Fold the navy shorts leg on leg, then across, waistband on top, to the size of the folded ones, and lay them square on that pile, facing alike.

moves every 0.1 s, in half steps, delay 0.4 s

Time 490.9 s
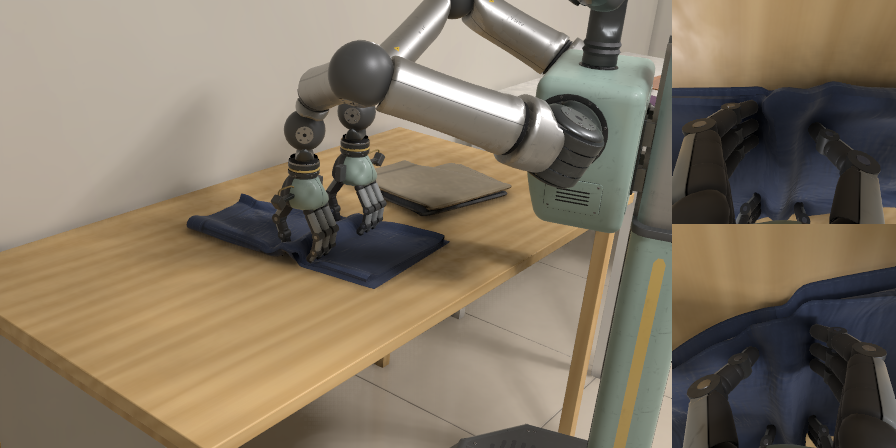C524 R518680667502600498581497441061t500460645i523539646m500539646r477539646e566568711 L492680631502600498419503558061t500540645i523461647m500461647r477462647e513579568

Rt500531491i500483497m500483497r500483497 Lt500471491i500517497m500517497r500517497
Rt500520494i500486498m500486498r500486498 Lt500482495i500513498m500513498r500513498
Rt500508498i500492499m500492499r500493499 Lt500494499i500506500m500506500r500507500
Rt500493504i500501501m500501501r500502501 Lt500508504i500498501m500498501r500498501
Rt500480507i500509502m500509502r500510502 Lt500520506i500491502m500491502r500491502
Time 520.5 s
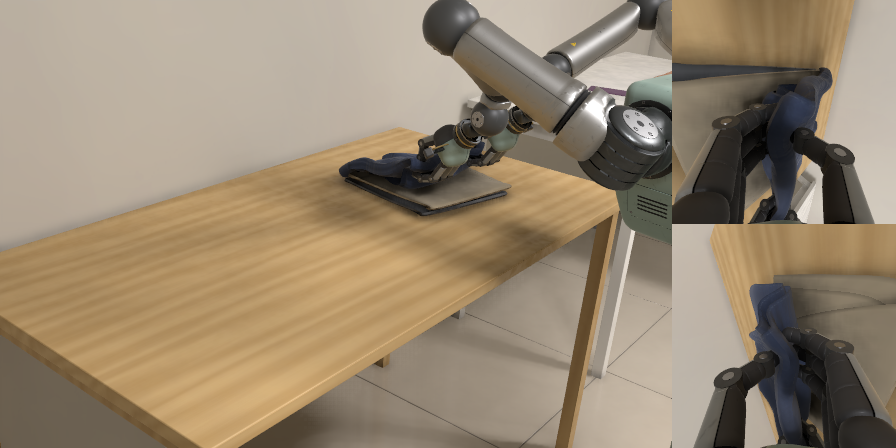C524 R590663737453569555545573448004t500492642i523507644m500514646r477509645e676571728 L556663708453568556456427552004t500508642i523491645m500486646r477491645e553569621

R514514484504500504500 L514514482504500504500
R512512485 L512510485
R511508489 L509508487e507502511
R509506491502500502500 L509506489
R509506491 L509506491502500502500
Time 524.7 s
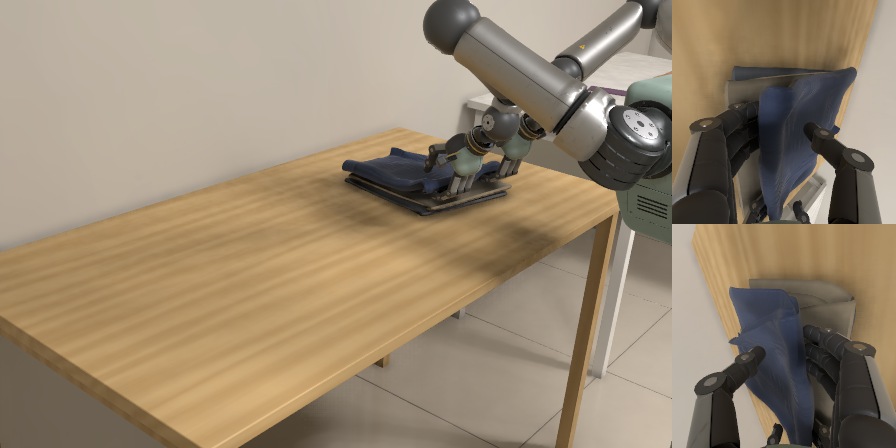C524 R597667728457574551548567443043t500469645i523529647m500529647r477529647e676570728 L563667699457575550451434557046t500533645i523469647m500469647r477469647e553568621

R505498491495500494500t500497500i500503500m500503500r500503500 L505500491495500494500t500503500i500496500m500497500r500497500
R505498491493500495500t500499500i500501500m500501500r500501500 L505500491493500495500t500501500i500499500m500499500r500499500
R507498491493500495500t500497500i500504500m500503500r500503500 L507496491493500495500t500503500i500497500m500496500r500497500
R511496489493500495500t500498500i500501500m500501500r500501500e504492498 L511496489493500495500t500502500i500499500m500499500r500499500
R513496487495500494500t500497500i500503500m500504500r500503500 L513496487493500495500t500503500i500497500m500497500r500496500
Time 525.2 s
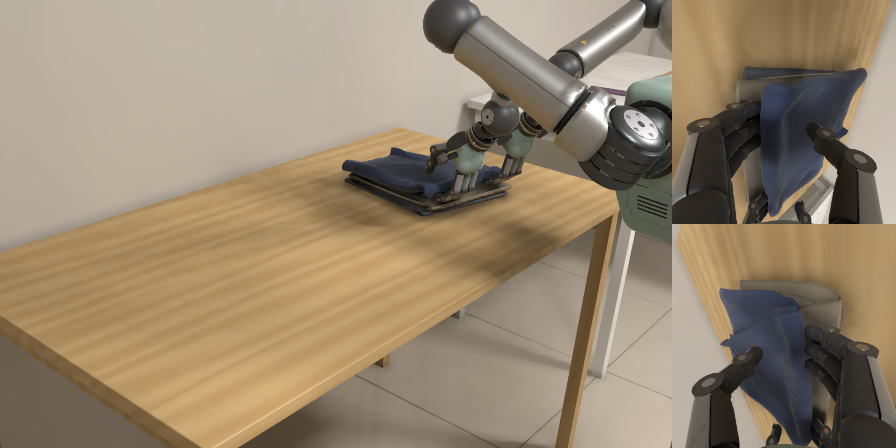C524 R599667727460579547551561440048t500466645i523532647m500532647r477532647e678570729 L565667698460579546449439561051t500535645i523467647m500467647r477466647e553568620

R513496487495500494500t500499500i500501500m500501500r500501500 L513494487495500494500t500502500i500499500m500499500r500499500
R511494487493500495500t500497500i500503500m500504500r500503500 L511494487496500496500t500503500i500497500m500497500r500496500
R511494487493500495500t500499500i500501500m500501500r500501500 L511494487494500497500t500501500i500499500m500499500r500499500e506492499
R511494487493500495500t500497500i500503500m500503500r500504500 L513494489493500495500t500503500i500496500m500496500r500497500e506492497
R511494487493500495500t500499500i500501500m500501500r500501500 L513496489493500495500t500501500i500499500m500499500r500499500
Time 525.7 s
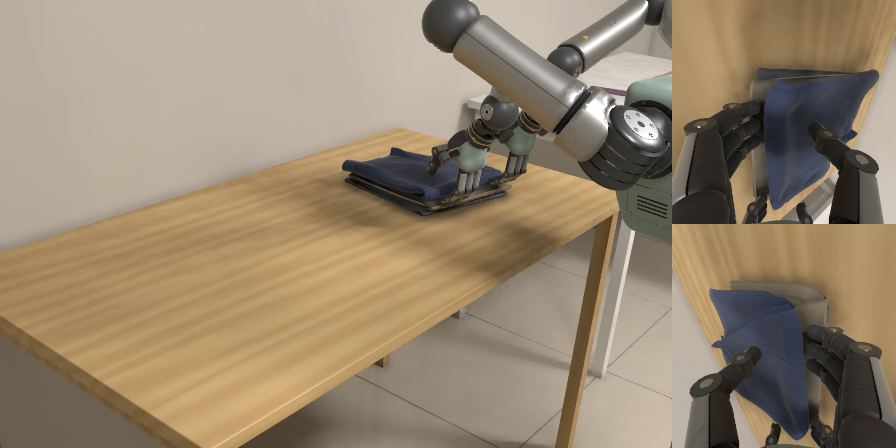C524 R601666724464583542554555436053t500464645i523534647m500534647r477534647e679568728 L567667695465584541446446564056t500538645i523464647m500464647r477464647e553567618

R509488489496500496500t500496500i500504500m500503500r500503500 L509488489493500495500t500504500i500496500m500496500r500497500
R505478493496500496500t500499500i500501500m500501500r500500499 L505476493495500494500t500501500i500499500m500499500r500499500
R506470495495500494500t500496500i500503500m500503500r500503500 L504468496496500496500t500504500i500497500m500497500r500496500
R504468496495500494500t500499500i500500499m500501500r500501500 L502468496496500496500t500501500i500499500m500499500r500499500
R504468496496500496500t500496500i500504500m500504500r500504500 L504470496496500496500t500504500i500497500m500497500r500496500
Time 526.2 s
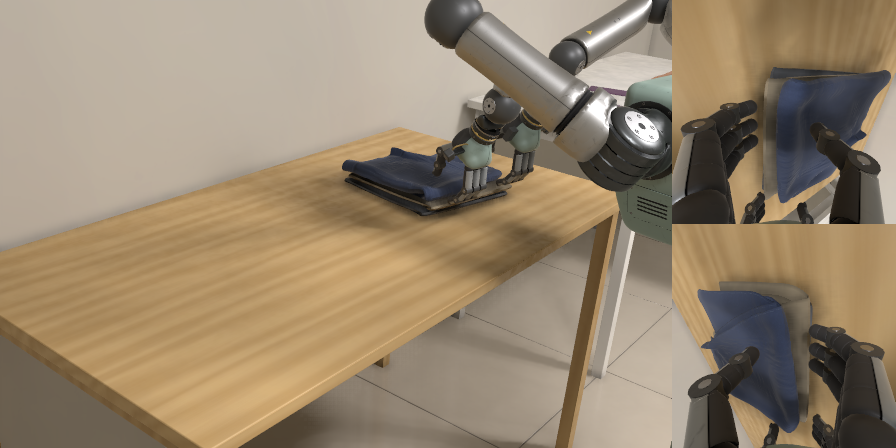C524 R603665721469588537557548433058t500461645i523537647m500537647r477538647e680567728 L570666692469588536443452567061t500540645i523461647m500461647r477461647e553565617

R504470498494500497500t500499500i500501500m500501500r500501500 L504470498496500496500t500501500i500499500m500499500r500499500
R504468498494500497500t500496500i500504500m500503500r500504500 L504468498494500497500t500504500i500496500m500496500r500497500
R504468496496500496500t500499500i500501500m500500499r500501500 L502468496494500497500t500501500i500499500m500499500r500499500
R504468496495500494500t500496500i500504500m500504500r500504500e505482491 L504468496495500494500t500504500i500496500m500496500r500496500
R504468496495500494500t500499500i500501500m500501500r500500499 L504470496495500494500t500501500i500499500m500499500r500499500
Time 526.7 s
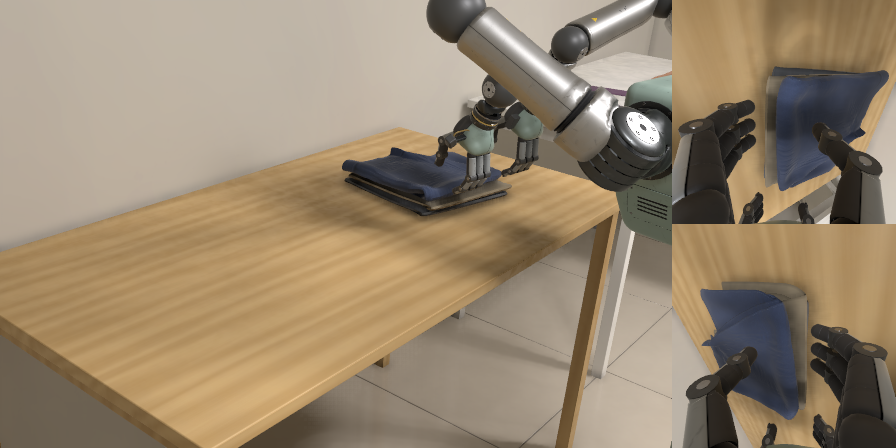C524 R604659720472590533558543431063t500459645i523539647m500539647r477539647e683564727 L571660691472590533441457569066t500543645i523459647m500459647r477459647e554561613

R504470496496500496500t500496500i500503500m500504500r500503500 L502470496496498496500t500504500i500496500m500496500r500496500
R504470496496500496500t500498500i500501500m500501500r500501500e505482489 L504468498496498496500t500501500i500499500m500499500r500499500
R504468498496500496500t500496500i500504500m500504500r500504500e504476483 L504468498496500496500t500504500i500496500m500496500r500496500
R504468496495500494500t500495500i500505500m500505500r500505500 L504470496494500497500
R504478496 L502478496496500496500
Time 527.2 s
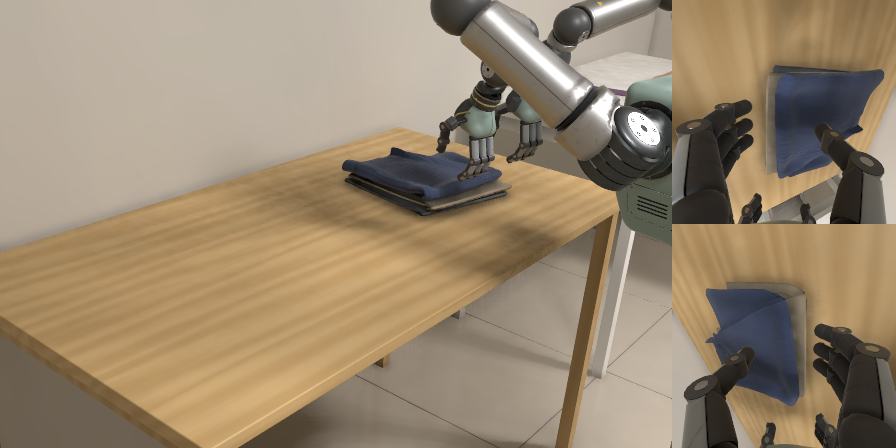C524 R605651719476593529560538429068t500456645i523543647m500542647r477543647e686559725 L572651690476593528440463571072t500546645i523456647m500456647r477456647e555558610

R502490498 L502488498
hold
hold
hold
hold
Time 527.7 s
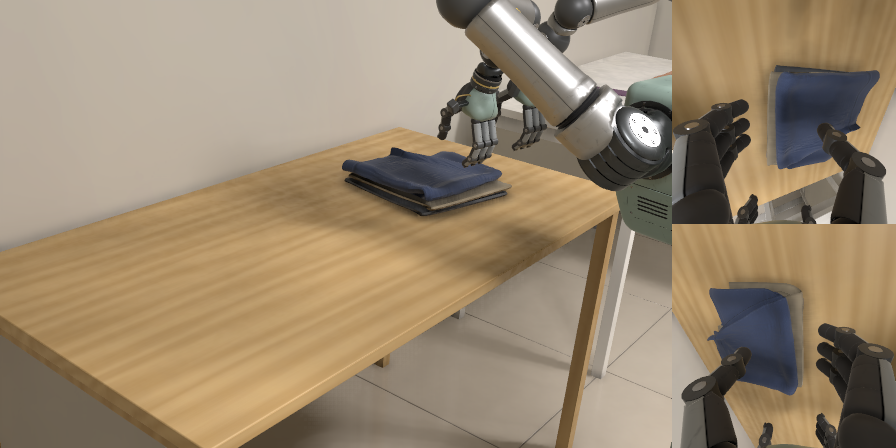C524 R606642718480595525561532428079t500451645i523548647m500548647r477547647e688555722 L572643689480595523438469572080t500549645i523452647m500452647r477452647e556555608

L502500500
R498498500 L502500502
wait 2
R502498498
hold
R500500500498500500500t500501500i500499500m500499500r500499500 L500498500i500501500m500501500r500501500
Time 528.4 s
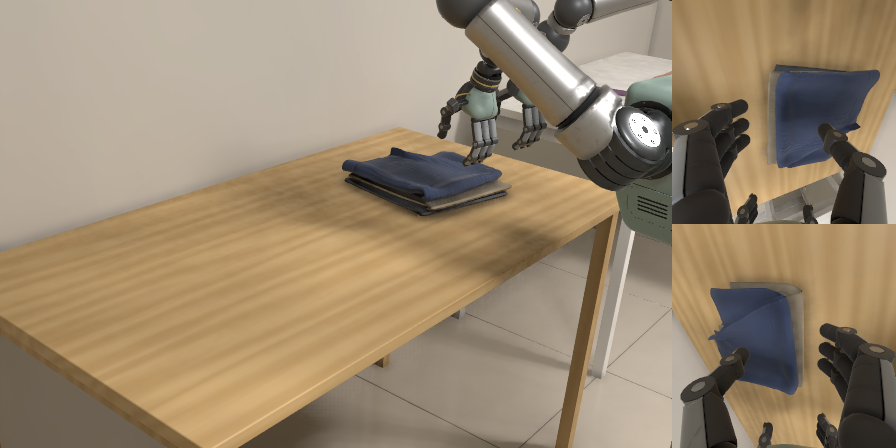C524 R605642718480595525561532428081t500450645i523548647m500549647r477548647e688555722 L572643690480595523438469572081t500550645i523451647m500451647r477451647e556555609

R496506504 L496504504498500500500e503500508
R493512509498500498500t500502500i500498500m500498500r500498500 L495512509498500498500t500498500i500502500m500502500r500502500e504504514
R489518511498500496500t500503500i500499500m500499500 L493516511498500496500t500497500i500501500m500501500r500501500
R487522511496500496500t500508500i500497500m500497500r500497500 L493518511496500496500t500492499i500504500m500503500r500503500
R485524512496500496500t500502500i500497500m500497500 L493520513496500496500t500498500i500503500m500503500r500503500
R487524513496498496500t500504500i500497500m500497500r500497500 L494524515496500496500t500497500
R487526513496500496500t500513499i500492500m500492500r500492500 L491526513496500496500t500488499i500508500m500508500r500508500
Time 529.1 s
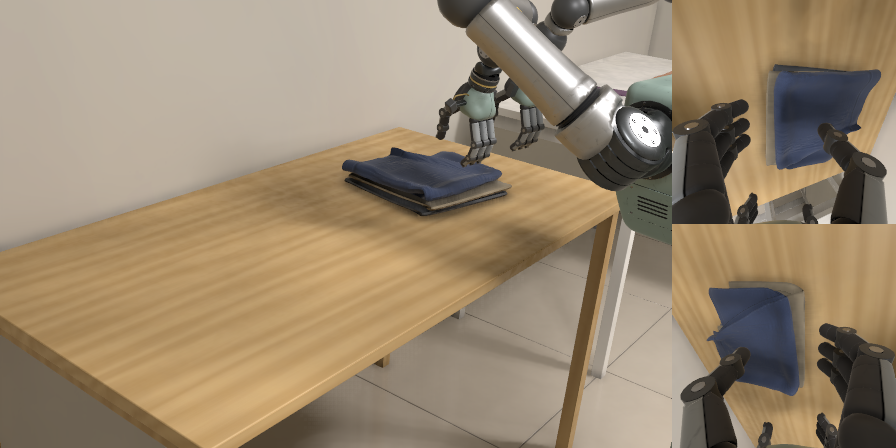C524 R604644719480595523561531427079t500451645i523548647m500548647r477548647e687556723 L572644691480595523438470572080t500550645i523452647m500452647r477452647e557555610

R487528513496500496500t500500499i500497500m500497500r500497500 L491526513496500496500t500499500i500503500m500503500r500503500
R487532511493500495500t500502500i500496500m500496500r500497500 L491528511496500496500t500498500i500504500m500504500r500504500
R489532511493500495500t500505500i500496500m500496500r500496500 L493530511495500494500t500494500i500504500m500504500r500504500
R491532509496500496500t500511499i500494500m500494500r500494500 L495532509495500494500t500488498i500507499m500507499r500507499
R491532509496500496500t500503500i500497500m500497500r500497500 L495532509494500497500t500497500i500503500m500503500r500503500
